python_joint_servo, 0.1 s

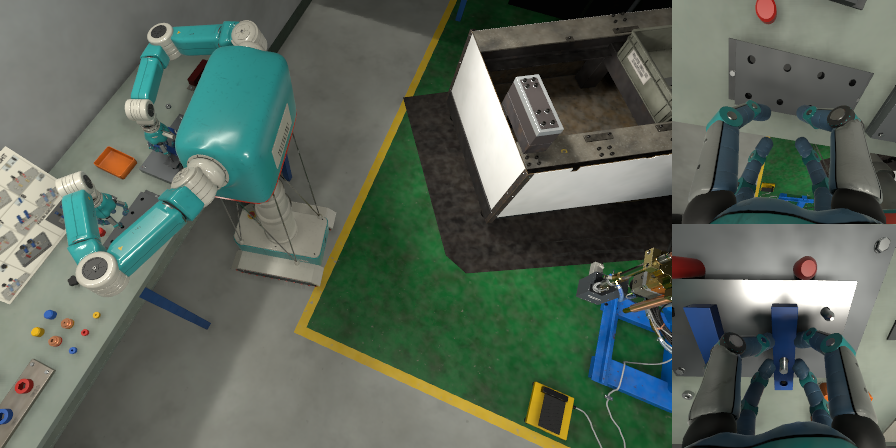R joints 82 19 -75 103 81 -90 66, 336 19 70, 0 0 -100, 84 55 0, 28, tips 0 -21 123, 21 0 123, 0 21 122, -21 0 122. L joints 58 86 -52 127 -85 88 10, 358 344 138, 1 -1 -100, 71 -71 1, 40, tips 0 26 123, 27 0 123, 0 -27 123, -27 0 123. Torso joints 456. Base. Camera -459 717 1298, 9 -39 -92, -98 -20 -1
right.servo_j([1.427, 0.323, -1.310, 1.797, 1.414, -1.564, 1.159])
right.gripper.move(0.028)
right.move_thumb(0.000, -0.021, 0.123)
right.move_index(0.021, 0.000, 0.123)
right.move_middle(0.000, 0.021, 0.122)
right.move_ring(-0.021, 0.000, 0.122)
left.servo_j([1.008, 1.494, -0.902, 2.212, -1.489, 1.527, 0.173])
left.gripper.move(0.040)
left.move_thumb(0.000, 0.026, 0.123)
left.move_index(0.027, 0.000, 0.123)
left.move_middle(0.000, -0.027, 0.123)
left.move_ring(-0.027, 0.000, 0.123)
torso.move(0.456)
base.move(0.000, 0.000, 0.000)

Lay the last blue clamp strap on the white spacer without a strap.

right.servo_j([1.426, 0.322, -1.312, 1.793, 1.413, -1.563, 1.158])
right.gripper.move(0.033)
right.move_thumb(0.000, -0.024, 0.123)
right.move_index(0.024, 0.000, 0.123)
right.move_middle(0.000, 0.024, 0.122)
right.move_ring(-0.024, 0.000, 0.122)
left.servo_j([1.008, 1.494, -0.903, 2.211, -1.489, 1.527, 0.173])
left.move_index(0.026, 0.000, 0.123)
